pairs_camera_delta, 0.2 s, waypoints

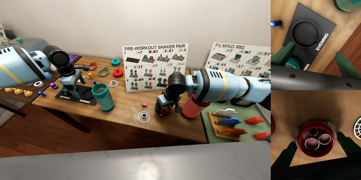R 172 106 539, 0 63 77, -93 28 -23, 95. L -323 -8 532, 0 63 77, 5 77 -63, 95. Base. Camera 518, 0 -63 -77

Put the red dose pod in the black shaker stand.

R: position x=+0 y=+2 z=+3 rotation rx=+0.0 ry=+0.2 rz=+0.3 | L: position x=+0 y=+0 z=+0 rotation rx=+0.1 ry=-0.6 rz=-0.6
